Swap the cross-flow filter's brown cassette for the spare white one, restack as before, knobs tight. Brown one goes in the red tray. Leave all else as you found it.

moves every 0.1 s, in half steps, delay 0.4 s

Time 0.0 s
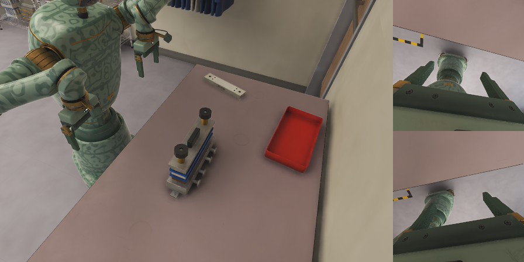C545 R420647386500600499462499408110e351612375 L457640474499600500462500408110e474583544

hold
R499494502 L499494502
R497484501e500492500 L497484501e496488502
R497472501e497480501 L497472501e491474503
R496460502e496466502 L496460502499500497500e488464504
R496450502498500499500e497456505 L496452502e485458504
R497446501e497454505 L497446501e482454505
R500452500e499458504 L499452502e483458503
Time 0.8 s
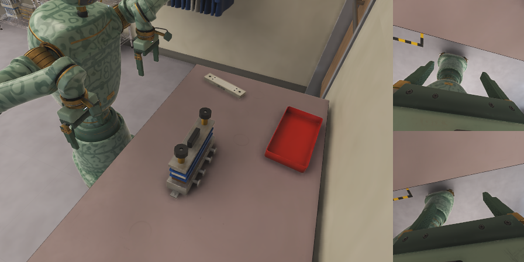C545 R420644386500600500462500408110e351610375 L457637474499600500462500407110e472580545

R500462500e499464504 L499462502e488464504
R500466500e498464503 L500466500e489466502
R499462502e498462503 L500462500e489464502
R499458502e498460503 L500460500e489460502
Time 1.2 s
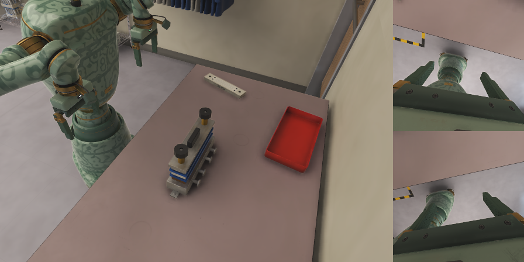C545 R419633386501600499462499407110e350600376 L456626474500600500462500408110e469570545

R499458502e497456505 L500458500e488458504
R500456500e497454505 L500456500e486458503
R500462500e499460504 L500460500e489462502
R500460500e499460504 L500462500e489462502
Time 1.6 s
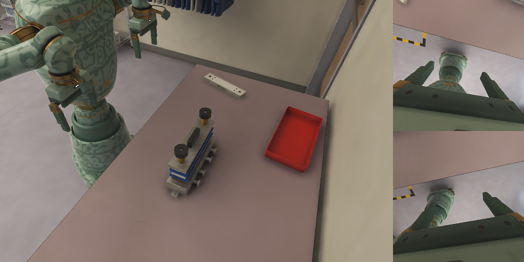C545 R419625386500600499462499407110e350591377 L457618474500600500462500408110e466562546

R500462500e499462504 L500464500e492464502
R500462500e499460504 L499462502e492464502
R500464500e499460504 L500462500e490462500
R500466500e501464503 L500466500499500502500e493464500
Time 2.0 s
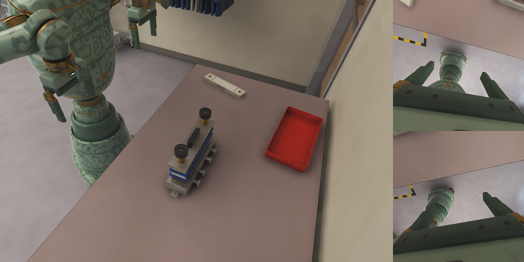C545 R420617386500600499462499408110e350584377 L457610474500600500462500407110e464556546

R500474500e499468502 L500474500e496468499
R500486500500500500500 L502486501500500500500
hold
hold
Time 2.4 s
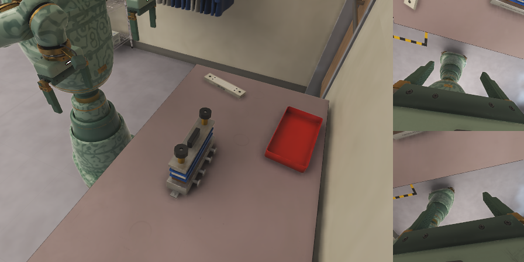C545 R420608386500600499462499407110e350573378 L457601474500600500462500408110e462546546

hold
hold
hold
L500498500
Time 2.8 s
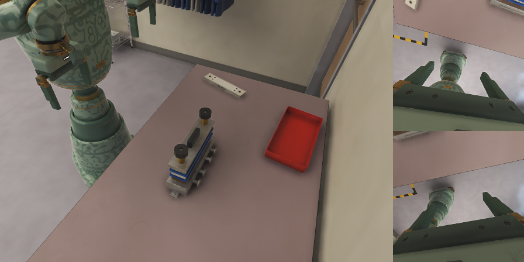C545 R420607386500600499462499407110e350571379 L457600474500600500462500408110e461543546

B502500499
B504499498
B506499498
B508498497
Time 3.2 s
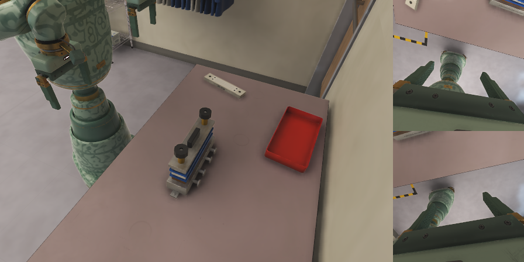C545 R420607386500600499462499407110e350571379 L457599474500600500462500408110e461543546

B510498496
B511498495
B513497495
B515497494
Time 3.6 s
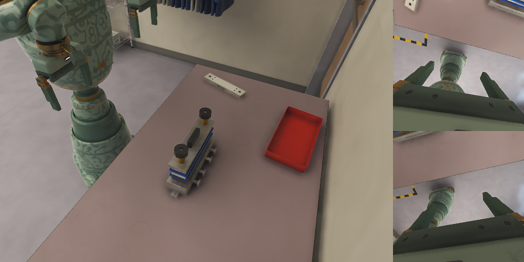C545 R421607385500600499462499408110e351571378 L459599473500600500461500408110e463543545

B517497493
B519496492
B520496492
B521496492
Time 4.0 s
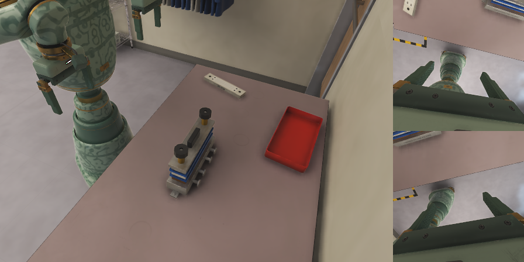C545 R423606381500600499460499408110e353571375 L462599468500600500460500408110e467543541

B522495491
B524495490
B525495490
B526495489
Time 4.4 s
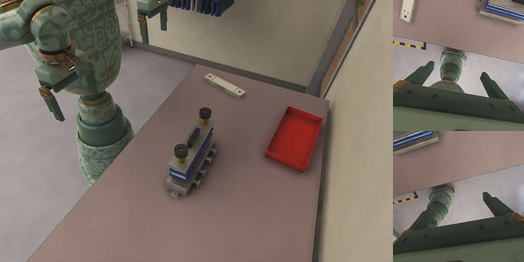C545 R427607374500600499458499409110e356571371 L468599461500600500458500409110e474543534

B527495489
B527494489
B528494489
B529494488
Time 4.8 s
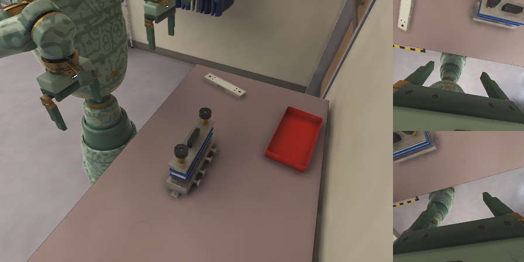C545 R432607365500600499455499411110e362571363 L477599450500600500455500411110e486543522

B529494488
B529494488
B529494488
B528494488
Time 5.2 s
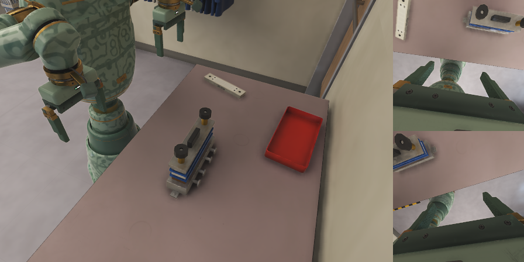C545 R437606357500600499452499412110e366571358 L483599441500600500452500412110e494543513

B528494489
B528495489
B528495489
B527495489
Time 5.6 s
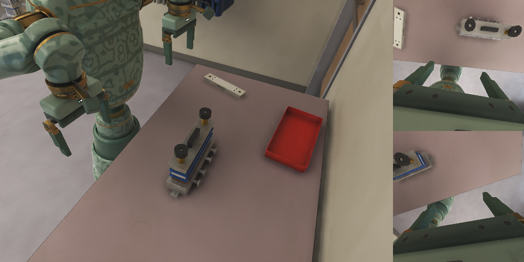C545 R442606347500600499449499414110e371571351 L491599429500600500449500414110e504543501

B526494489
B525495489
B524495490
B523495491
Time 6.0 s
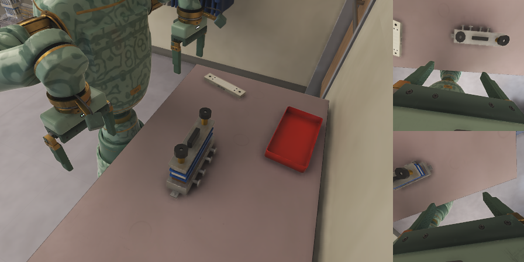C545 R447607336500600499446499416110e376571342 L500599416500600500446500416110e517543486

B522496492
B520496492
B519496492
B517497493
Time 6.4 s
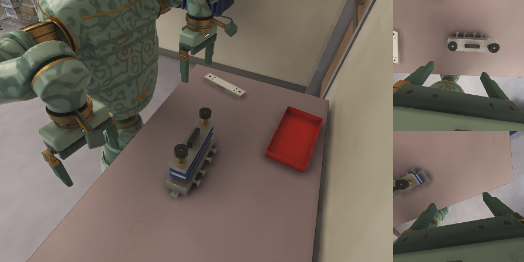C545 R450606328500600499443499418110e379571337 L505599407500600500443500418110e523543478

B516497493
B514497494
B512497495
B510498496
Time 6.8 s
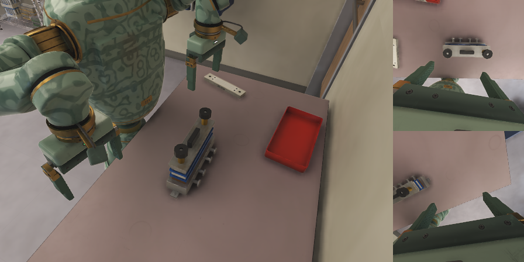C545 R452607321500600499441499419110e382571331 L509599398500600500441500419110e529543468

B508499497
B506499498
B504499498
B503499499
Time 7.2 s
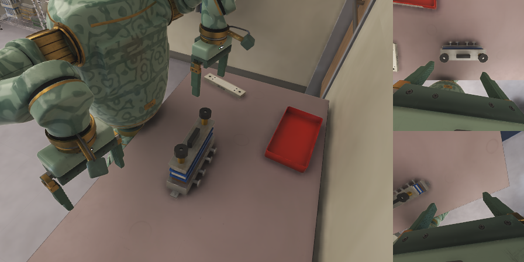C545 R454607316500600499440499420110e384571326 L512599392500600500440500420110e534543461

hold
hold
hold
hold
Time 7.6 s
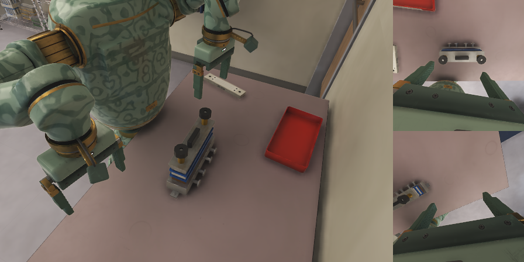C545 R455607314500600499439499420110e385571325 L514599390500600500439500420110e536543459

L497500501
L491502499499502504500
L481504499499504509500e503504499
L472506498496504512500e503502502
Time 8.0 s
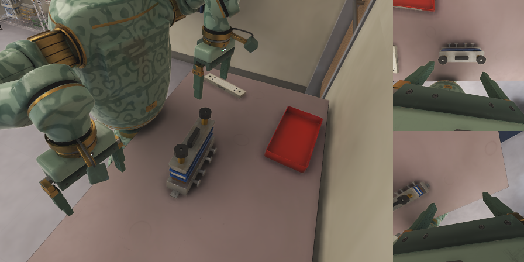C545 R455606314500600499439499420110e385571325 L514599390500600500439500420110e536543458

L461508497495506518500e505504503
L451510498494508523500e506508502
L442510496492506529500e508510503
L433506495492506533500e509512501
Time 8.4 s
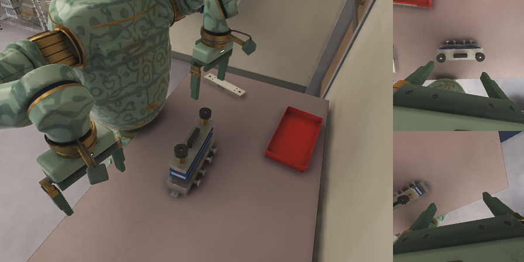C545 R455606314500600499439499420110e385571325 L511600389495600499438496422110e536544458

L423500495493504539500e511514502
L416492495489502544500e512516501
L411482492489498548500e513514506
L411470487488492553500e512516504
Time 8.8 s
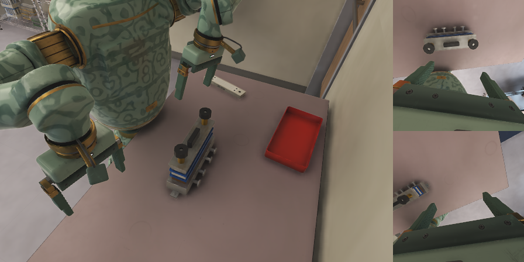C545 R455607314500600499439499420110e385571325 L497602388473596494436478426110e538546459

L415458482487488557500e515522503
L422446475488482560500e515522506
L436434466491474559500e514518507
L453424455492464560500e515516510
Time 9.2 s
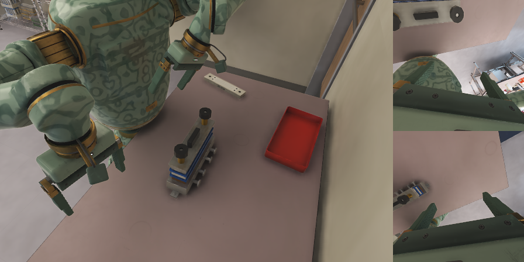C545 R455606314500600499439499420110e385571325 L479599386443581487450452428110e540549459

L474420446495458560500e513518506
L500422437496452558500e513518509
L524428429500444556500e513518509
L550442428508438552500e515518513
